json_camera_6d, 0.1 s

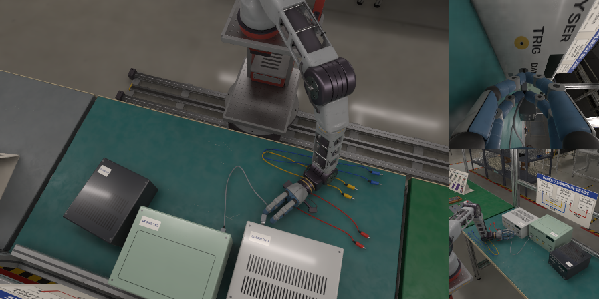R 157 226 1031, -78 59 -20, -7 -40 -91, 0, tips 18 -2 147, 18 7 148, -18 8 146, -18 -7 148. Base. Camera 1092, -6 -41 -91
{"arm": {"position": [0.157, 0.226, 1.031], "rotation": [0.618, 0.699, -0.358, -0.072, -0.404, -0.912], "gripper": 0.000, "thumb": [0.018, -0.002, 0.147], "index": [0.018, 0.007, 0.148], "middle": [-0.018, 0.008, 0.146], "ring": [-0.018, -0.007, 0.148]}, "base": [0.000, 0.000, 0.000]}

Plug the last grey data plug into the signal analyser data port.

{"arm": {"position": [0.154, 0.235, 1.028], "rotation": [0.619, 0.698, -0.359, -0.076, -0.402, -0.913], "gripper": 0.000, "thumb": [0.018, 0.034, 0.118], "index": [0.018, -0.045, 0.102], "middle": [-0.018, -0.038, 0.107], "ring": [-0.018, 0.042, 0.104]}, "base": [0.000, 0.000, 0.000]}
